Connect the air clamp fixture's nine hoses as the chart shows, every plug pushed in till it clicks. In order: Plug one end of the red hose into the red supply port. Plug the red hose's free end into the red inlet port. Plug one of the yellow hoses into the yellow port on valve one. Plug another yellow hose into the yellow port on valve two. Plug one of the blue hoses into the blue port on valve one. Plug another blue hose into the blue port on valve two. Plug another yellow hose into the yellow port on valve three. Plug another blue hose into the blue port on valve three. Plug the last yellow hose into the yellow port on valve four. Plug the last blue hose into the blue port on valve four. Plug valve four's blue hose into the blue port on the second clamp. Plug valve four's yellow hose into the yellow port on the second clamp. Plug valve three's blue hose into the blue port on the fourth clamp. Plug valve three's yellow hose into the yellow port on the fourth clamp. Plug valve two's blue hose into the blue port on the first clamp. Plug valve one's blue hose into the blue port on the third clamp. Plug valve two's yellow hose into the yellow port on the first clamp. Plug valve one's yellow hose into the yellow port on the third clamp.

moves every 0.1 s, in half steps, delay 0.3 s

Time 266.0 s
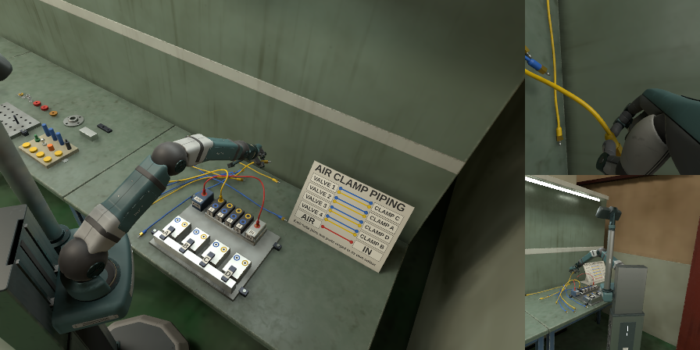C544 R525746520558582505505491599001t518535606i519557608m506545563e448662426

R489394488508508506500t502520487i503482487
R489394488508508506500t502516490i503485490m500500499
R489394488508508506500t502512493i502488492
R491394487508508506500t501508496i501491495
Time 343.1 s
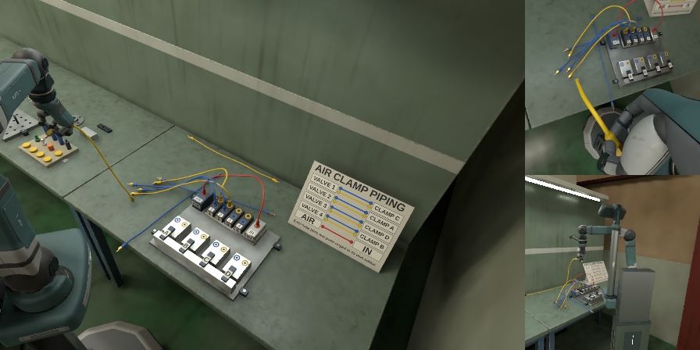C544 R351669456440580503580560497001t518535606i518557608m506545562e371615364

R498436524533484500500t501512494i503487492m500500501
R498436524534484498500t501514493i503485490
R498436521534484498500t502516491i504484488
R498436521535486497500t502518490i504482487
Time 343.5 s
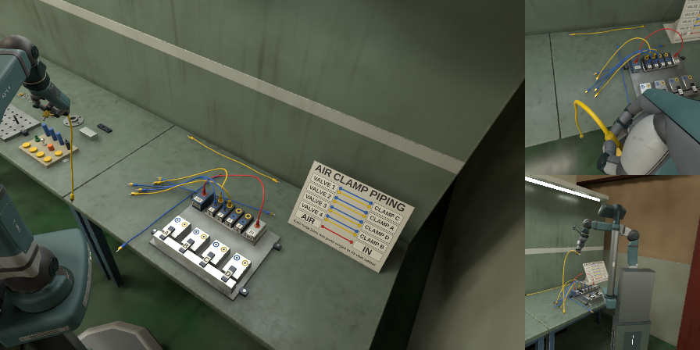C544 R351655461437577515578559523001t518535606i518557608m506545562e372615357

R499438525535486497500
R503442530536488494500t501515492i504484489
R510448534536490494500t501516492
R521456535536492491500t501518490i504482487
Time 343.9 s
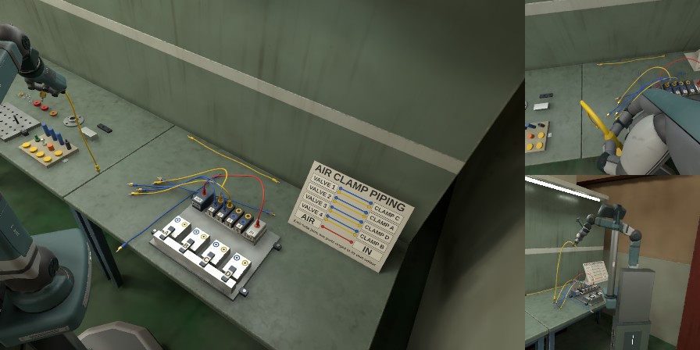C544 R350641467437572527575548546000t518535606i519557608m506545563e373615352

R535466538537496490500t502520488i505480485
R550478539537500490500t502521487i505479484
R561488539536504489500
R575496537536508486500t502520488
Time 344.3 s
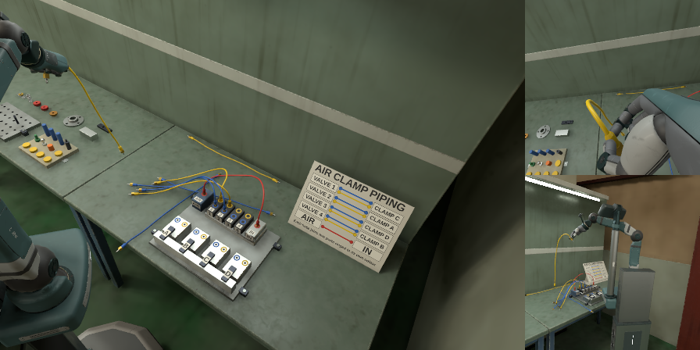C544 R353630475438567540573530562000t517536606i518557608m506545563e373615350

R587504531535510484500
R592510526533512483500
R595512523530514483500
R596512515529514481500
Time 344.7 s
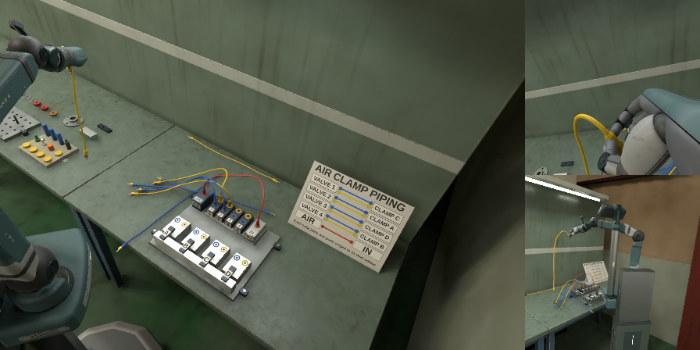C544 R367627484446560559576505565000t517536606i518557608m506545563e372616347

R595512508529514478500
R593512503528516477500
R592514499526516478500
R587520490525516477500
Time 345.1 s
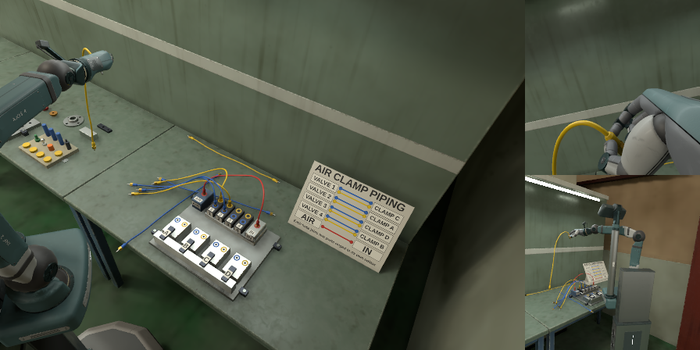C544 R384628489458553574580483557000t516536606i519557608m506545563e371616345

R580526480524516475500
R570546473522516474500
R559568470518514475500
R539590472511510479500
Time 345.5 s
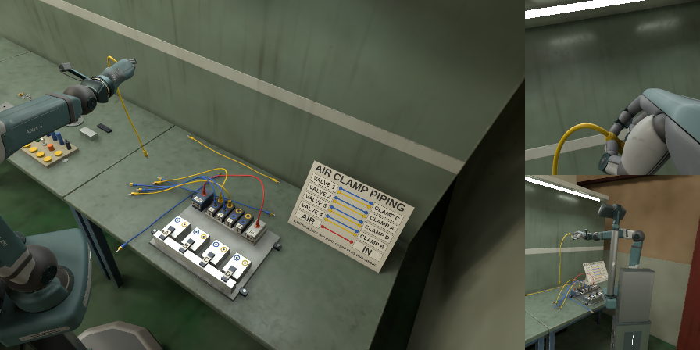C544 R405631489478541588580456540000t516536606i519557608m506545563e369616346

R518602475505506485500
R502606479500502492500
R495608486497500494500
R493608493495500494500t506519490
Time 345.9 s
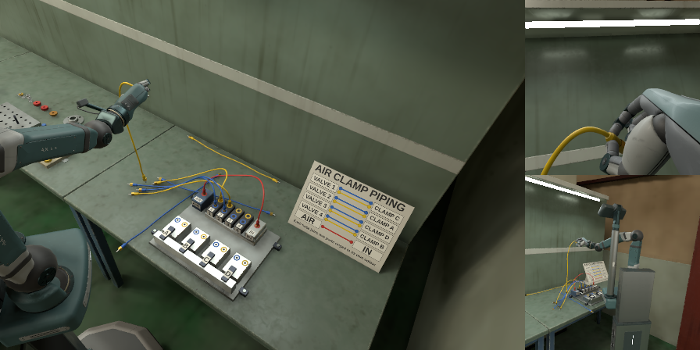C544 R416647483492533594574439528000t515536605i519557608m506545563e369615349

R492608497495500494500
R490608498496498496500
R493608498496498496500
R500608497496500496500
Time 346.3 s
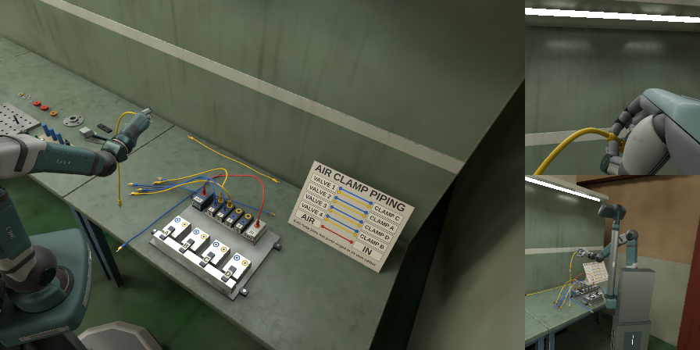C544 R415668480495535593571436528000t514536605i519556608m506545563e373615359

R509606495496502498500t506517491i504481485
R529600490497506503500t507519490i505480484
R550590486498512507500
R570574481500516511500t506517491i504481485
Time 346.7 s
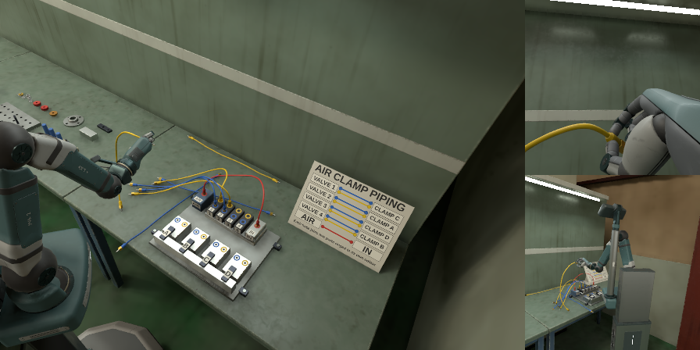C544 R415694479496539592569434530000t515536605i519556608m506545563e381618377

R586558478501518516500t505520489i505480484
R597542475502520517500
R601532474504522519500
R604530474502522520500
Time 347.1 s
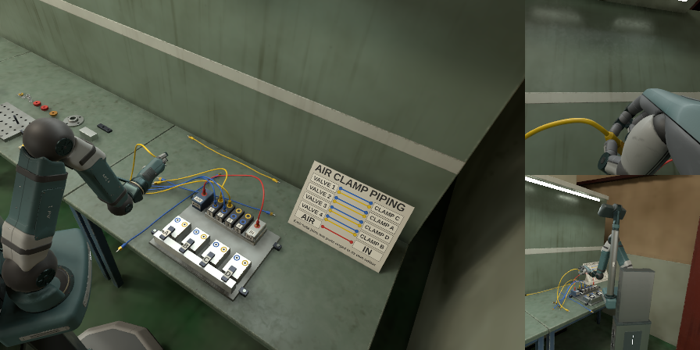C544 R427713476502539592575439524000t517536606i519556608m506545563e392627395

R604530477501522518500
R605532481496520520500
R607534485492520521500
R608534492488518522500
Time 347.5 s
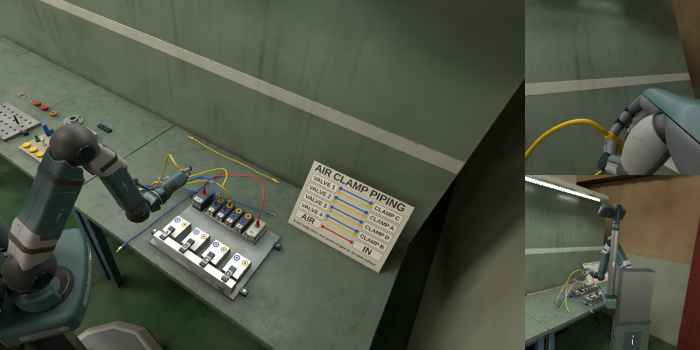C544 R445720472510538592585448513000t517536606i519557608m506545563e403632398

R598534496485516522500
R562520497490510515500
hold
hold
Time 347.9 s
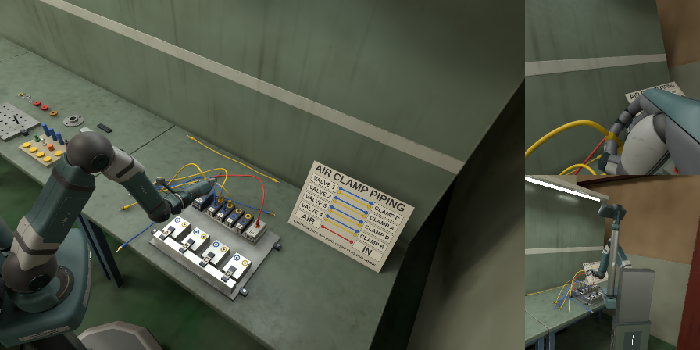C544 R470729470516546587593464502000t517536606i519557608m506545563e411636397

R503498497t504516492i504482486m500501499
Rt504512495i504486489m500501498
R513506502496502504500t503508498i502489492
R545522510485504514500m500500499
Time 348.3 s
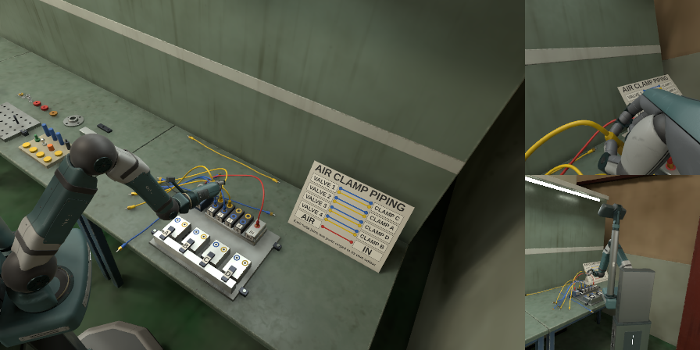C544 R475731470516549585595469500000t517536606i519557608m506545563e413637396

R576538517478508523500t502509497m500500501
R586550516475508526500t503512494i499487490
R577556513478508523500t504515492i498485488
R562564508482506519500t504517491i499483487
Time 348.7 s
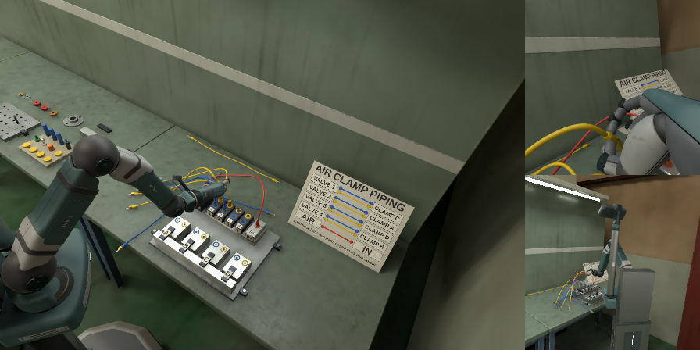C544 R482734471514556581597475500001t517535607i524556608m506546561e414638396

R548570505485504514500t504519489i504482486
R531572501490502510500t503521488i505481485
R518570499494502505500i505480484
R510558496i505481485
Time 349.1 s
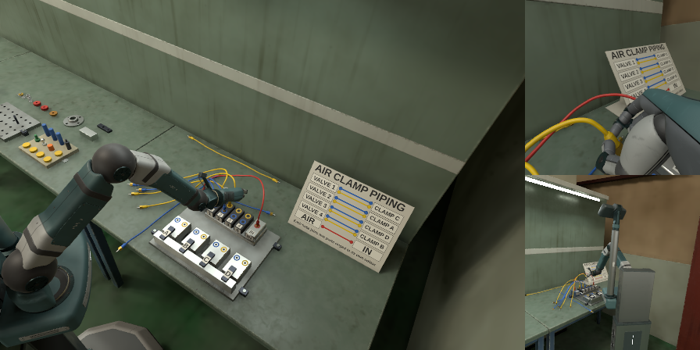C544 R497748474507569572600491498001t519535607i519556607m506546562e422646399

R504542496t502516492i504484488
R502522496t501512495i503487491m500500499
Rt501509497i503489493
hold
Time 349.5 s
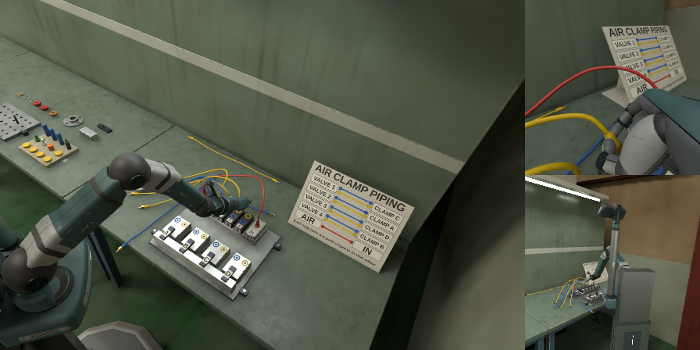C544 R500762474505572569600495498001t519535606i519556607m506546562e428656403

Rm500500501
hold
hold
hold
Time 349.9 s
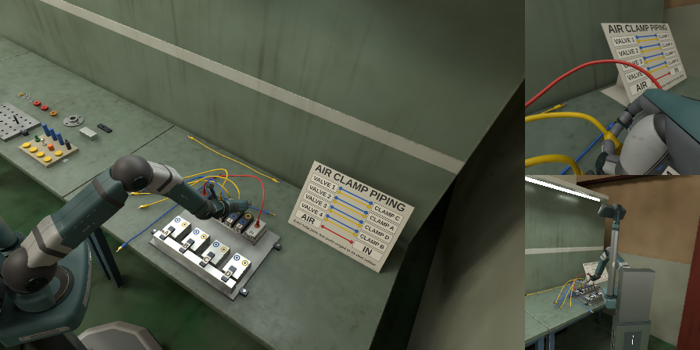C544 R500764474505572569600495498002t519535607i519556608m506546561e429658404

R500500500507504499500
R501504501516506496500
R500506503523508495500
R500508503527508494500
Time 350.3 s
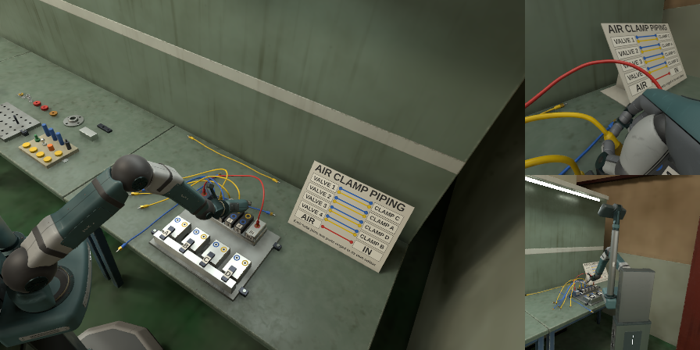C544 R500764474506572569600495497002t519534607i519556608m506546562e429658403

R500508503531508493500
R501510504534508493500
R501508504533508494500t501512494i503488491
R501508501530506494500t501515493i503486490
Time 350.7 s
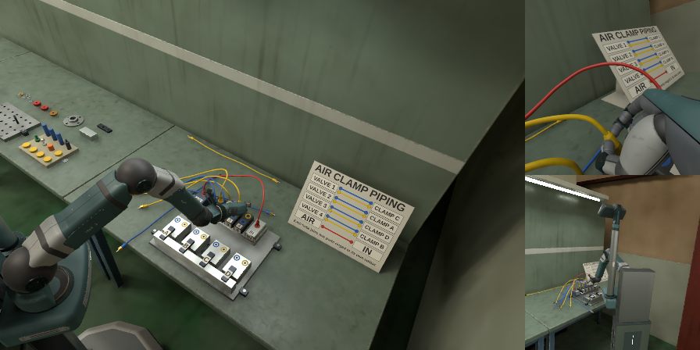C544 R500764475513558580599492490002t519534607i519556608m506546562e431662405

R501506501523504495500t500511495i502489493
R501504501516502496500t500510496
hold
R500500500503500500500
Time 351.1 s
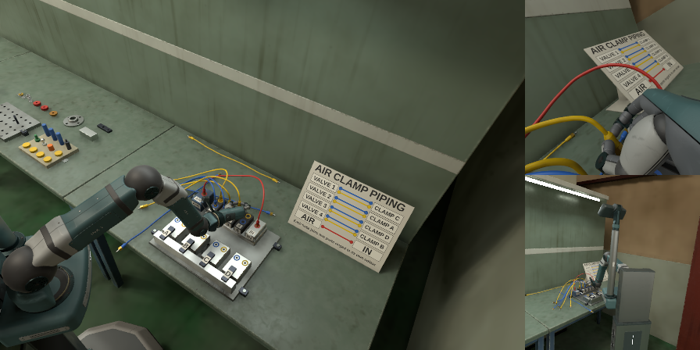C544 R501766476519537591598490483001t519535607i519556608m506546562e434671408

hold
hold
hold
hold
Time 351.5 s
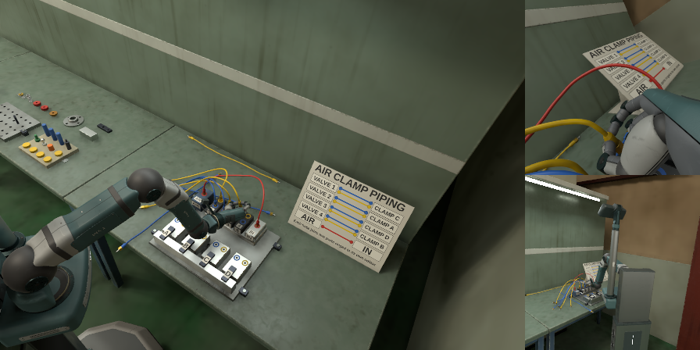C544 R501765477520532592598490482001t517535607i521556608m506546562e434674409

hold
Rt503510495i500489492
R499500499500500503500
R499502499498500510500
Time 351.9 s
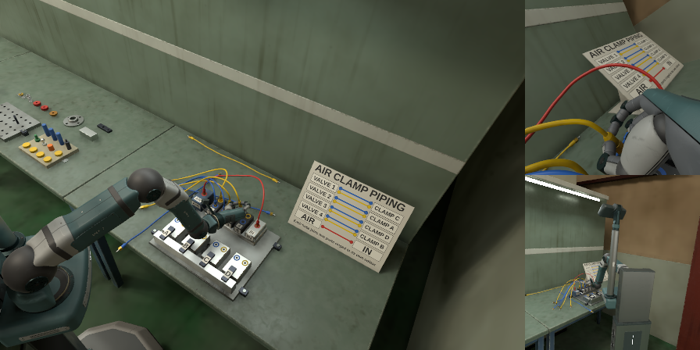C544 R501766477520532592598490482001t517535607i521556608m506546562e434674409

R497502497494502517500
R496502498491502519500
R496502498492502518500t501512494i502488492
R496504498495502513500t501511495i502489493
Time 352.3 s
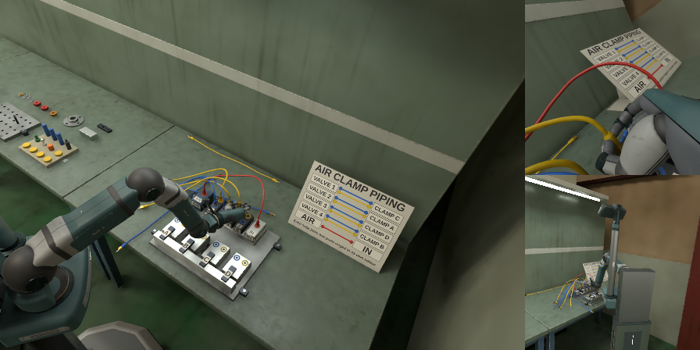C544 R501766477519534592598493482002t519534607i519556608m506546562e434673408

R499508499497500506500t501510496
R500510500i497489492
R500510500t503510496
hold
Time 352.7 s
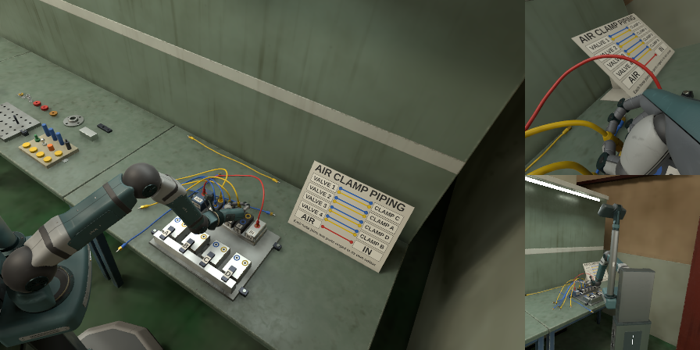C544 R500767476515540590598505481001t517535607i525555608m506546562e433669407

Rt505512494i496488491
Rt505515492i496486489
Rt506516491i498483487
Rt505518490i503482486
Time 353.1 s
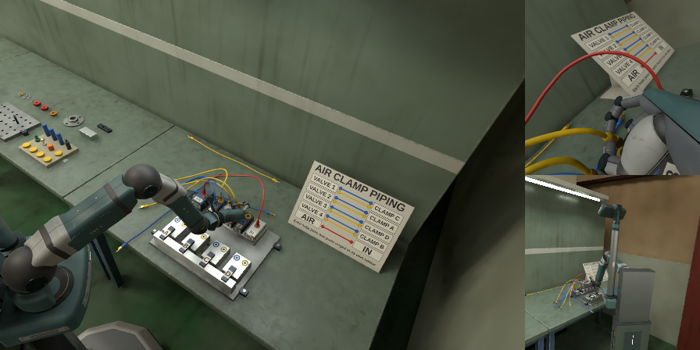C544 R500768476515541590598505481000t517535607i526555608m506546562e433670408

Rt505519490i504481486
R499504499t504520488i504480484
R496500498
R493496498t504520489i505480485
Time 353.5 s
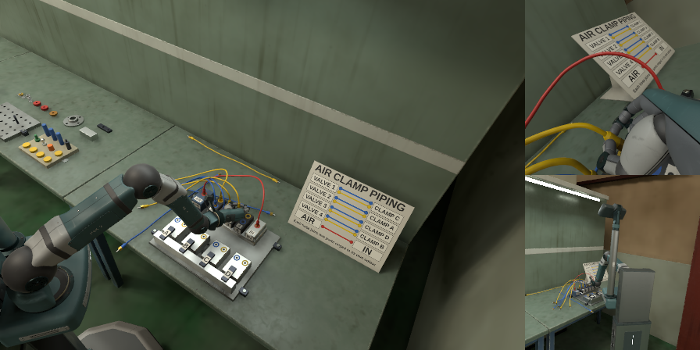C544 R500768476515541590598504481001t518536606i519557608m506546562e433670408

R492496500t504519490
R491500503t503515493i504483488
R494506503t502511496i503487491m500500499
R499508501500500500500t501508497i502489493
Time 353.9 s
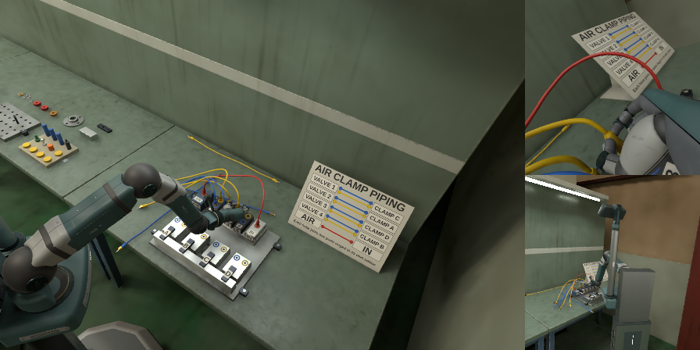C544 R499768476515541590598505481000t519536606i518557608m506546562e433669408

hold
Rt498512493i502489494
Rt499514492i503487493m500500501
Rt499516490i503485491
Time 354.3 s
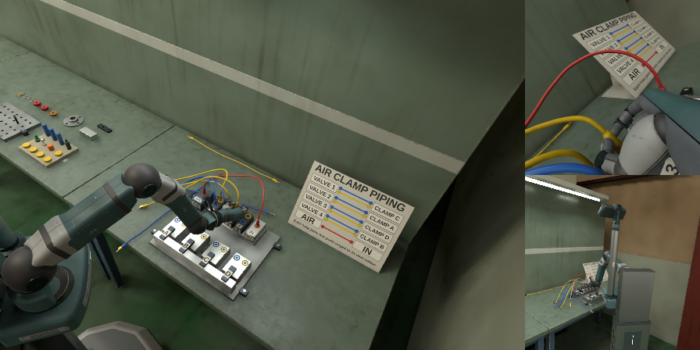C544 R498768477515541590598505482001t521535607i518557607m506546562e432669408

Rt500518489i504483489
R501498499t500520487i504481487
R499486499t500521486i504480486
R500478500t500519488i504481487
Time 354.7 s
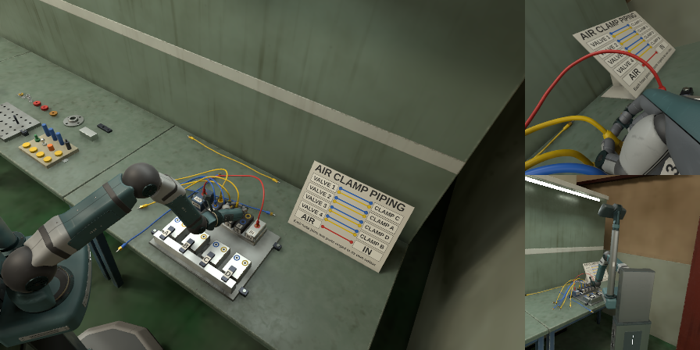C544 R498768477514541590598505482000t520536606i519557608m506546562e432669408

R500476500t501515491i503484490m500500499
R500484500t501511495i502488493
R500492500t501509496i502490494
hold
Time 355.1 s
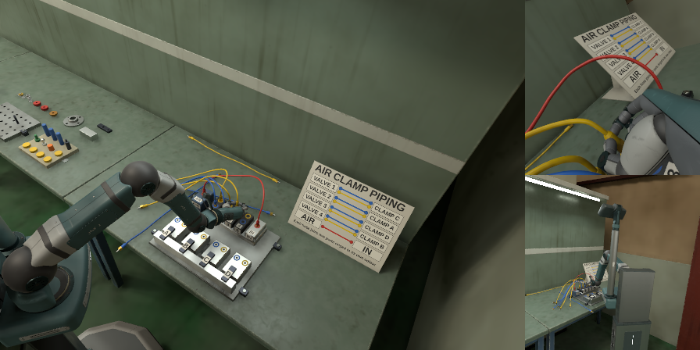C544 R498765477514541590598505482000t518537605i519557608m506546562e432667408

Rm500500501
R500500500
hold
hold
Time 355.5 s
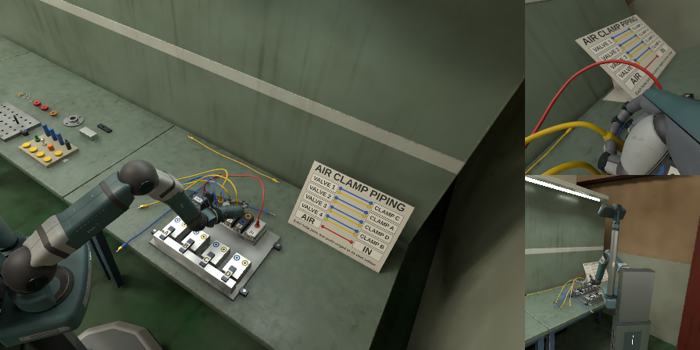C544 R498764477514541590598505482000t517536606i521557609m506546562e431665407

R500500500
hold
hold
R504512504498500507500
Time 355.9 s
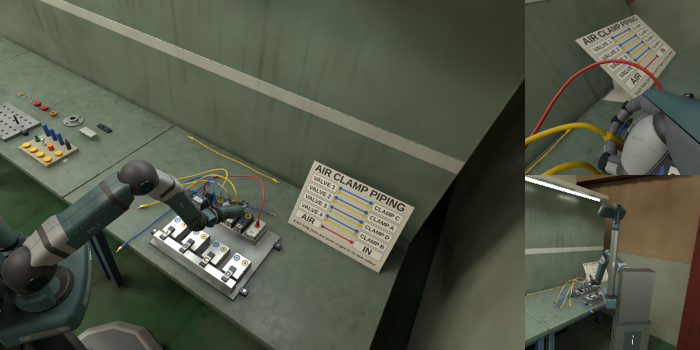C544 R498764477514541590598505482000t517536606i521557609m506546562e431665407

R510522507497502511500
R508520506
R503514500498500504500t503510495
R501510499
R501510499
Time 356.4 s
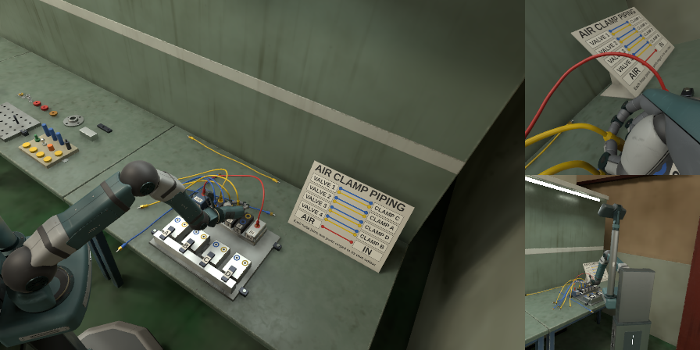C544 R499767478513543589598510481000t517536606i521557609m506546562e432667408

R500508500500500500500
Rt503511494i500488493
Rt502513493i500487492m500499500
Rt503515491i501485490
